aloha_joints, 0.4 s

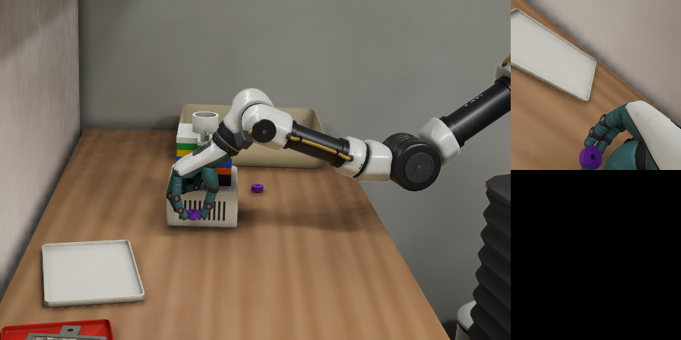R joints 54 -3 61 -10 -74 12, 702 -223 64, 1 0 -100, 98 -18 1, 20, tips 15 27 124, 25 62 125, 7 62 125, -10 40 60, -21 40 54. Torso joints 297. Base. Camera 948 1263 623, -23 -93 -30, -97 22 5
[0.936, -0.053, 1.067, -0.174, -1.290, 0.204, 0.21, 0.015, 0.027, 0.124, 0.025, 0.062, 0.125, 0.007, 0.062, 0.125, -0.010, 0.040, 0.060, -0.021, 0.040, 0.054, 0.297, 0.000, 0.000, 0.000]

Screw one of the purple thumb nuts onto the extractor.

[1.038, -0.054, 1.133, -0.165, -1.457, 0.177, 0.05, 0.017, 0.042, 0.120, 0.023, 0.054, 0.123, 0.006, 0.056, 0.123, -0.010, 0.041, 0.057, -0.021, 0.041, 0.052, 0.297, 0.000, 0.000, 0.000]
